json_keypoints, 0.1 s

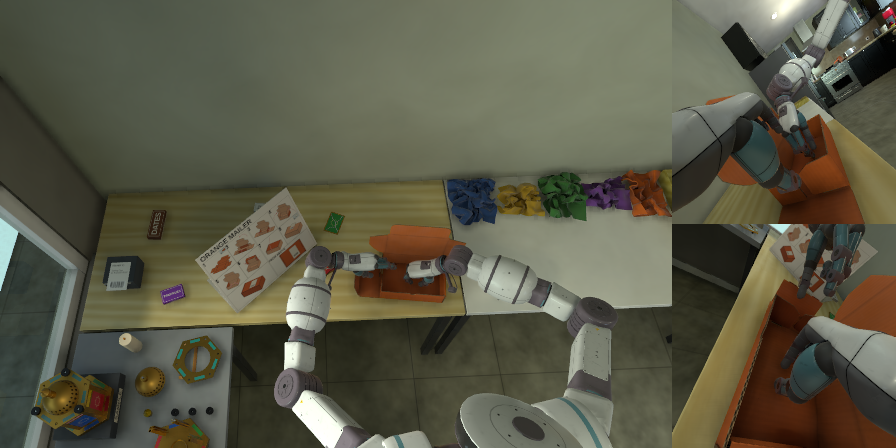R 701 -77 822, -1 1 -100, 45 89 0, 8, tips 22 38 152, 24 79 153, 8 54 89. L 735 62 924, -5 -61 -79, 12 78 -61, 56, tips 22 -6 153, 22 -110 155, 9 -54 93. Base. Camera 88 345 2578, 47 -9 -88, -20 -98 -1
{"right": {"points": [702.0, -77.6, 942.1, 694.6, -89.2, 822.1, 707.1, -64.3, 822.1], "thumb": [21.9, 38.1, 151.8], "index": [23.5, 78.7, 153.1], "middle": [8.3, 54.1, 88.9]}, "left": {"points": [741.0, 135.5, 1019.3, 739.8, 91.9, 901.2, 731.0, 32.5, 947.6], "thumb": [21.5, -5.7, 153.5], "index": [21.6, -109.7, 154.8], "middle": [8.7, -54.4, 93.1]}, "base": [0.0, 0.0, 0.000]}

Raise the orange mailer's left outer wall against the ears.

{"right": {"points": [700.4, -78.5, 924.9, 691.3, -92.9, 805.0, 706.1, -63.4, 804.9], "thumb": [21.9, 35.6, 152.9], "index": [23.1, 81.9, 154.0], "middle": [8.3, 54.2, 89.2]}, "left": {"points": [748.1, 142.8, 1029.8, 746.4, 104.0, 911.7, 738.8, 50.1, 947.4], "thumb": [21.4, -12.5, 153.5], "index": [21.5, -104.0, 154.8], "middle": [8.6, -54.4, 92.3]}}
